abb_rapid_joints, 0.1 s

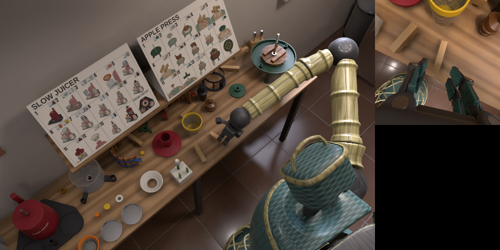R joints 114 39 66 134 -97 -67 75, 558 -47 860, 24 9 -97, 35 -94 0, 53. Torso joints 525. Base. Camera -47 446 2323, 45 -22 -87, -52 -85 -5
MoveAbsJ [114.2,39.1,65.8,133.9,-96.8,-66.7,74.6], vmax, fine, tool0;
g_MoveTo 52.6;
Set_torso [524.7];
Set_base [0.0,0.0,0.0];

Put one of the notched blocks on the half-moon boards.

MoveAbsJ [114.0,39.0,65.6,133.9,-97.1,-66.5,74.7], vmax, fine, tool0;
Set_base [0.1,0.0,0.0];
